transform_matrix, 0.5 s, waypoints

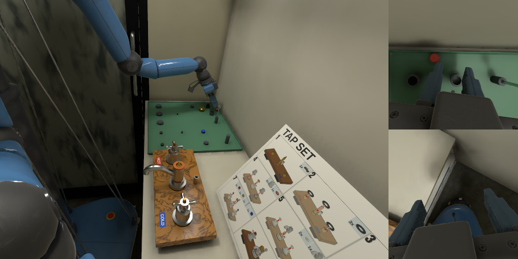R 344 -463 132, 18 -16 -97, -68 -73 0, 94. L 619 421 69, 50 0 -87, 1 -100 1, 33. Base. Camera 433 -507 511, 8 83 -56, 99 -2 11
right matrix: 0.710 -0.679 0.184 0.344 -0.659 -0.734 -0.164 -0.463 0.247 -0.005 -0.969 0.132; gripper: 0.094
left matrix: 0.866 0.014 0.499 0.619 0.016 -1.000 0.000 0.421 0.499 0.008 -0.866 0.069; gripper: 0.033
base: 0.000 0.000 0.000

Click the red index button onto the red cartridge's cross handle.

right matrix: 0.710 -0.679 0.184 0.344 -0.659 -0.734 -0.165 -0.463 0.247 -0.004 -0.969 0.132
left matrix: 0.844 0.102 0.526 0.641 0.087 -0.995 0.053 0.459 0.529 0.002 -0.849 0.053
